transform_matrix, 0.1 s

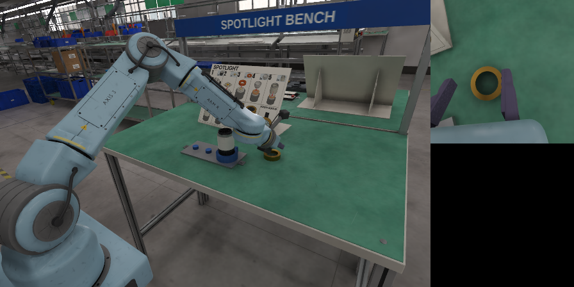R 696 -202 61, 76 -20 -61, -25 -97 1, 68. Base. Camera 1 -463 457, 70 54 -46, 58 -81 -8
matrix: 0.596 -0.251 0.762 0.696 -0.148 -0.968 -0.203 -0.202 0.789 0.008 -0.614 0.061; gripper: 0.068
base: 0.000 0.000 0.000

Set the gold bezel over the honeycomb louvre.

matrix: 0.595 -0.251 0.763 0.697 -0.147 -0.968 -0.203 -0.202 0.790 0.008 -0.613 0.059
